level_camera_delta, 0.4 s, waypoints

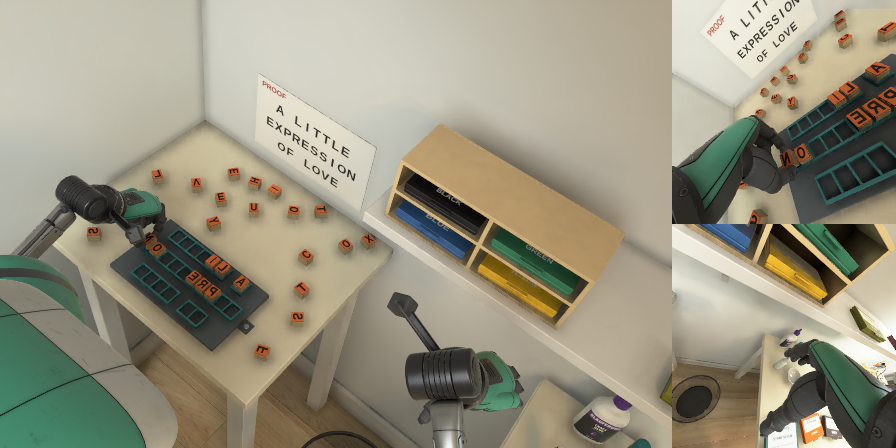R 277 787 354, 0 100 0, 88 0 47, 96, tips 15 -12 123, 21 106 124, 4 106 125, -13 107 122, -28 104 102. L -230 1015 750, 0 100 0, -60 0 -80, 10, tips 16 -29 124, 16 -63 125, 6 -45 63, -10 -43 56, -22 -42 51. Base. Camera 1060, 10 77 63, 99 -13 0

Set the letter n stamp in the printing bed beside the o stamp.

R500500500 L500510500499501500490t502487496i502513496m500500500r500500499l501501501 B499500500
